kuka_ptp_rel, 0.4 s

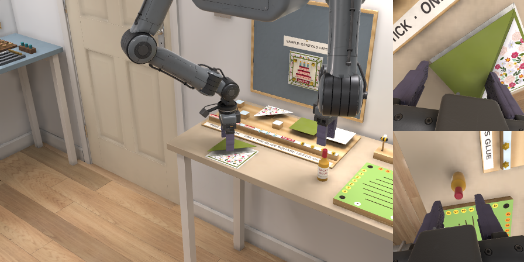R joints -40 18 -19 122 -7 -78 -57, 162 -183 157, 0 1 -100, 100 0 0, 50. L joints -33 17 -24 97 0 -60 -14, 144 189 29, 0 0 -100, -69 -72 0, 91. Torso joints 772. Base. Camera -1146 -764 963, 67 57 -48, 63 -77 -4

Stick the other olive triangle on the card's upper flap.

L: PTP_REL {A1 1.01, A2 -0.48, A3 -0.14, A4 -2.70, A5 -0.13, A6 1.55, A7 -0.03}
L: GRIP(93.5)
